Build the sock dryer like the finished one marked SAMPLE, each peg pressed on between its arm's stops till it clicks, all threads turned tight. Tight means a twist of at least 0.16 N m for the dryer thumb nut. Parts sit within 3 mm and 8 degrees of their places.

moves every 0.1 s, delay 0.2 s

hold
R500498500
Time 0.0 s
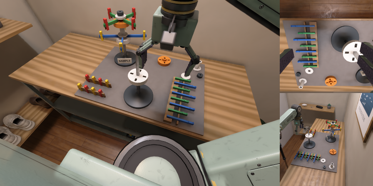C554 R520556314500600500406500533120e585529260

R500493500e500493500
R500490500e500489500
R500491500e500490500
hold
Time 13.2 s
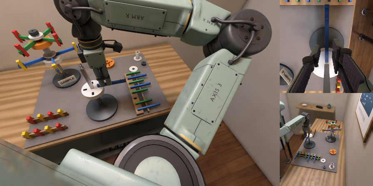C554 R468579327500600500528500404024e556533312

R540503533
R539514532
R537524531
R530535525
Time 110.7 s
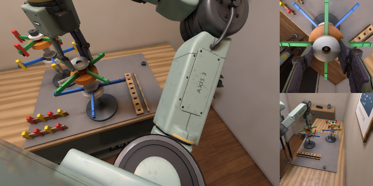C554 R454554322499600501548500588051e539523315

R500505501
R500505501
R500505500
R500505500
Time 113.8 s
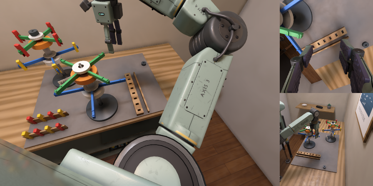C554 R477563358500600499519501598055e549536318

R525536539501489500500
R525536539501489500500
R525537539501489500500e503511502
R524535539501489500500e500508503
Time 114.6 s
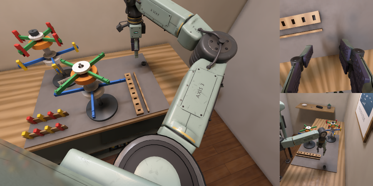C554 R500594392500600499486501599055e553550321

R521536536501490500500
R515533525501493500500
R507527513
R502516505501499499500
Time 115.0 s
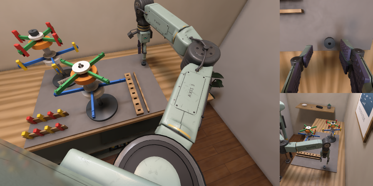C554 R508608405500600499473501596055e549558325

hold
hold
hold
R500508499
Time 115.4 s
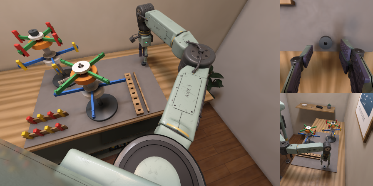C554 R509612406501600500472501596055e549560326

R500517499501500501500
R501524498
R500524499
R500518500
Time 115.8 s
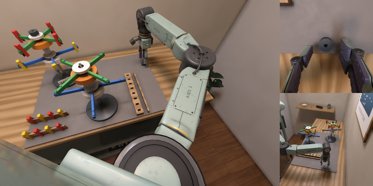C554 R509617406500600500472499596055e550562326

R500512500
hold
hold
hold
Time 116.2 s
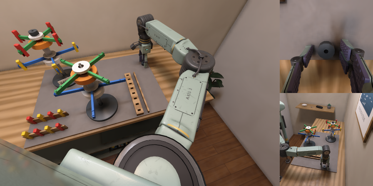C554 R509623406500600501472499596055e551566325

R500500500500500500460
R500500500500500500460
R500500500500500500460
R500500500500500500460
R500500500500500500460
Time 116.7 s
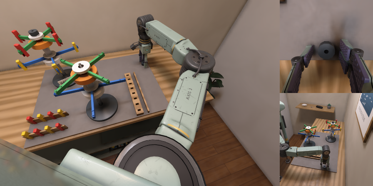C554 R509623406500600501472499596051e551566325

R500500500500500500465
hold
hold
hold
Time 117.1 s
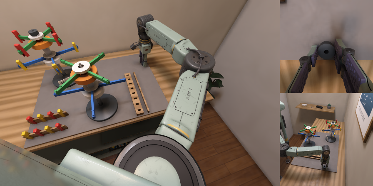C554 R509623406500600501472499596032e551566325

hold
hold
hold
R500490500
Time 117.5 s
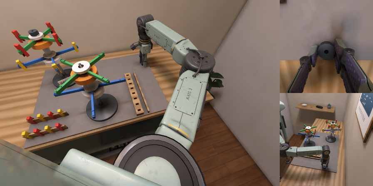C554 R509623406500600501472499596031e551566325

R499479498
R494469491
R488466482
R483464474
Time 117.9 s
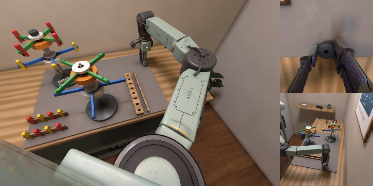C554 R509618405500600501472499596031e551564325

R479463469
R477462465
R478462465
R477462465
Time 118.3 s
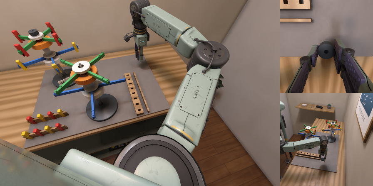C554 R502603395500600502472498596031e554556322

R477462465
R477463466
R477462465
R477462465
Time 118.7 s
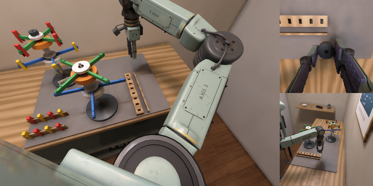C554 R492588380500600501472499596031e556547318

R477462466
R477462466
R478462466
R477462465
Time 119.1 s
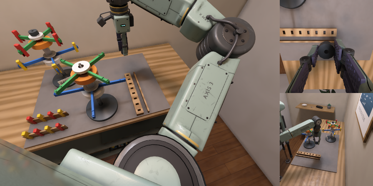C554 R483572366500600501472499596031e554538316

R477463465
R476466464
R475469463
R473476460
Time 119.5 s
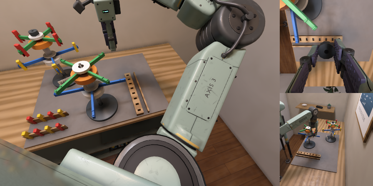C554 R472555350500600501472499596031e548527313

R472485457e484492503
R470494455e484501509
R471502456e484500508
R477506465e488497504
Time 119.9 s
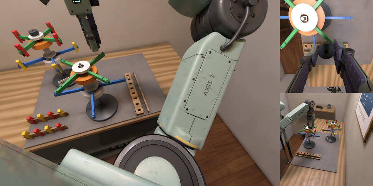C554 R462548335500600501472499596031e544522312

R484507475e491502506
R492505488e495506506
hold
R500500500
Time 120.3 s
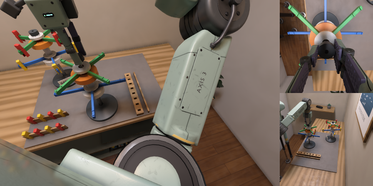C554 R454550322500600501472499596031e538522315

hold
hold
R500501501
R500502501500500501500
R499503501
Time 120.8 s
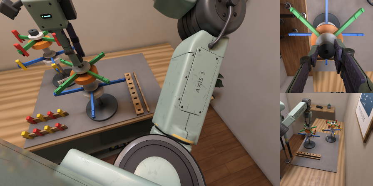C554 R454550322500600501472499596031e538523315

R500504501
R500505500
R500505500
R500505500
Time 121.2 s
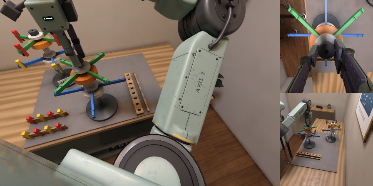C554 R454551322499600501472499596031e538523316

R500505500
hold
R500500500
hold
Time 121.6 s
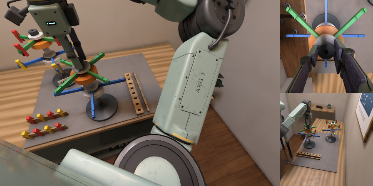C554 R454553322499600501472499596031e539524316

hold
R500500500500500500510
R500500500500504500500
R500500500500522500500e500499500
R500500500500542500500e499500501
R500500500500553500500e500499500
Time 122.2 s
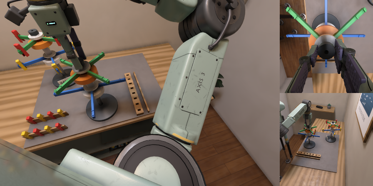C554 R454553322499600501474499596037e539524316

R500500500500556500490e501498498
R500500500499557501500e500500500
R500500500499555501500e499504503
R500500501499555501500e499504503
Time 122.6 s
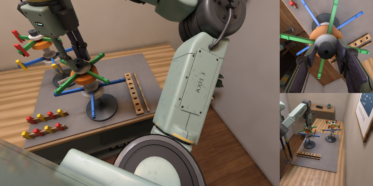C554 R454554322499600501539499592040e539524316

R500500500500556500500e500500500
R500500500500555500500e501498498
R500500500499556501500e500500500
R500500500499556501500e500501501
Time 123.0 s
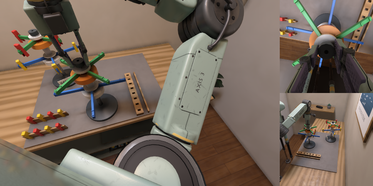C554 R454554322499600501596500529033e538524316

R500501500499555501500e501499499
R500501500500556500500e501497498
R500501500500557500500e500499499
R500501500500556500500e502492493
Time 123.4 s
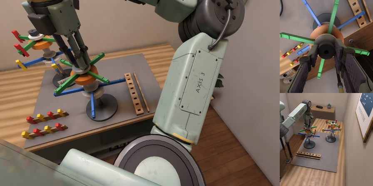C554 R454554322499600501593501462033e539524316

R500501500499551501500
R500500500500535501500e504487488
hold
R500500500500502500500
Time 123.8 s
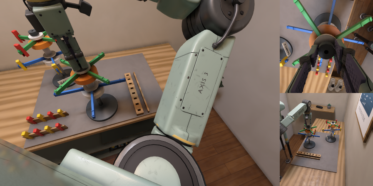C554 R454554322499600501539501408033e540520313

hold
R500500500500500500510
hold
R500500500500499500500
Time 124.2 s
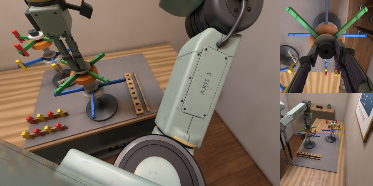C554 R454554322499600501528501404032e540520312

R499500500
R499500500500495500500
R499500500500477500500
R500500500500456500500
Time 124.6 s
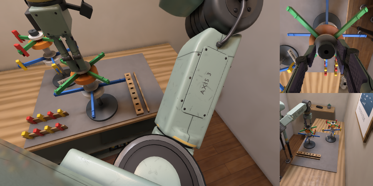C554 R454554322499600501529501404043e540520312

R500501500500445499500e490530525
R500501500501443499500
R500500500501441499500e490523517
R500500500501441500500e494512509
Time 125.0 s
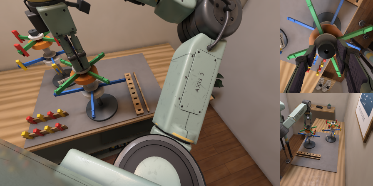C554 R453554322499600501571501430043e538527318

R500500500500443499500e498504503
R500500499500442499500e500500500
R500500500501442499500e500499499
R500500500501443500500e500500500
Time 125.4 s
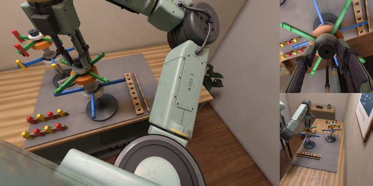C554 R453554322499600501599501514043e535533323

R500500500501442500500e501499499
R500500500500442499500e501498499
R500500500500442499500e501497498
R500500500500443500500e501498499
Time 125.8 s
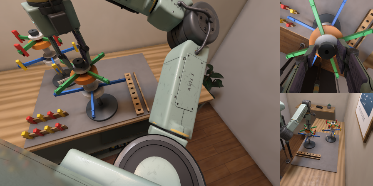C554 R453554322499600501566500575043e535533323

R500500500501443500500e501501500
R500500500501443500500e499502502
R500500500501443499500e500501500
R500500500500441499500e500499499
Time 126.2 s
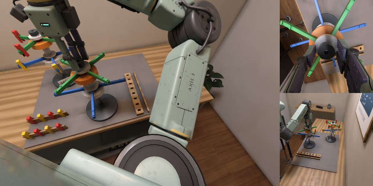C554 R453554322499600501491499600043e535533322

R500500500500442499500e500501500
R500500500500442500500e499502502
R500500500501442500500e500501501
R500500500501443500500e501499499
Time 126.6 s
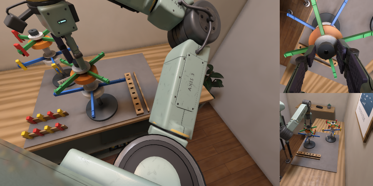C554 R453554322499600501416499554043e535533323

R500500500501443499500e499500500
R500500500501442499500e499501501
R500500500500442499500e500501501
R500500500500443499500e501500500
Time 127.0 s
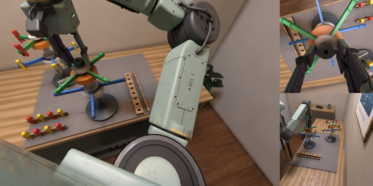C554 R453554322499600501403499476043e535533323

R500500500501442499500e498504503
R500500500501446500500e496509506
R500500500500465500500
hold
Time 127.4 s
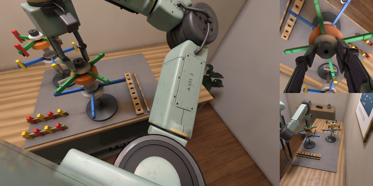C554 R453554322499600501442500418043e534534323

hold
hold
R500500500500500500488
R500500500500501500500
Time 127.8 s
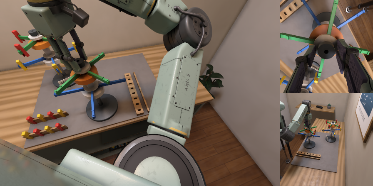C554 R454554322499600501470500405043e533536325

hold
R500500500500505500500
R500500500500522500500
R500500500500543500500e512477483
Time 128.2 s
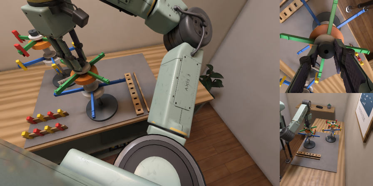C554 R454554322499600501469501405032e533536325

R500500500500555501500
R500500500499556501500
R500500500499556501500e507483487
R500500499499556500500e502494496
